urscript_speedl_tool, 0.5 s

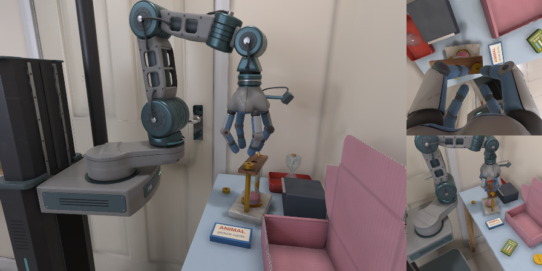R 117 191 610, 0 100 0, -98 0 -21, 42, tips 0 -31 158, 30 0 157, 0 30 158, -31 0 157. Base. Camera 406, 0 26 97, 100 0 0

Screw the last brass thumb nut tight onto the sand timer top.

speedl(in_tool([-0.146, 0.015, -0.002, 0.00, 0.00, -1.89]), a=5)
rq_move(188)
set_thumb([0.000, 0.000, 0.000])
set_index([0.000, 0.000, 0.000])
set_middle([0.000, 0.000, 0.000])
set_ring([0.000, 0.000, 0.000])
set_base([0.000, 0.000, 0.000])
